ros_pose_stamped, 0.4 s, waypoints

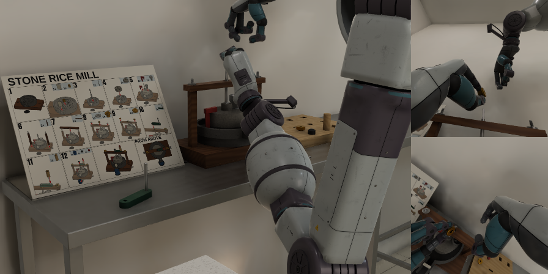R 732 -67 324, 5 1 -100, 99 10 5, 21, tips 24 29 134, 25 87 135, 9 54 93. L 700 16 277, 89 -44 7, -12 -38 -92, 3, tips 22 -41 153, 24 -72 155, 9 -56 79. Base. Camera -373 957 419, 76 -60 -25, -62 -78 0
right_pose: {position: {x: 0.7315, y: -0.0666, z: 0.3238}, orientation: {x: 0.669, y: 0.743, z: 0.018, w: 0.017}}
right_gripper: {position: 0.0211}
right_thumb: {thumb_x: 0.0243, thumb_y: 0.0291, thumb_z: 0.1336}
right_index: {index_x: 0.0250, index_y: 0.0873, index_z: 0.1354}
right_middle: {middle_x: 0.0086, middle_y: 0.0540, middle_z: 0.0927}
left_pose: {position: {x: 0.7004, y: 0.0162, z: 0.2774}, orientation: {x: -0.469, y: 0.494, z: -0.687, w: 0.252}}
left_gripper: {position: 0.0028}
left_thumb: {thumb_x: 0.0221, thumb_y: -0.0410, thumb_z: 0.1531}
left_index: {index_x: 0.0244, index_y: -0.0723, index_z: 0.1546}
left_middle: {middle_x: 0.0089, middle_y: -0.0559, middle_z: 0.0791}
base: {forward: 0.0000, left: 0.0000, turn_left: 0.000}

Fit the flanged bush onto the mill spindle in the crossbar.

right_pose: {position: {x: 0.7316, y: -0.0664, z: 0.3238}, orientation: {x: 0.669, y: 0.743, z: 0.019, w: 0.017}}
right_gripper: {position: 0.0216}
right_thumb: {thumb_x: 0.0244, thumb_y: 0.0290, thumb_z: 0.1335}
right_index: {index_x: 0.0249, index_y: 0.0875, index_z: 0.1355}
right_middle: {middle_x: 0.0086, middle_y: 0.0540, middle_z: 0.0929}
left_pose: {position: {x: 0.7065, y: 0.0129, z: 0.2796}, orientation: {x: -0.549, y: 0.376, z: -0.729, w: 0.164}}
left_gripper: {position: 0.0000}
left_thumb: {thumb_x: 0.0249, thumb_y: -0.0571, thumb_z: 0.1485}
left_index: {index_x: 0.0267, index_y: -0.0570, index_z: 0.1490}
left_middle: {middle_x: 0.0089, middle_y: -0.0551, middle_z: 0.0796}
base: {forward: 0.0000, left: -0.0001, turn_left: 0.000}
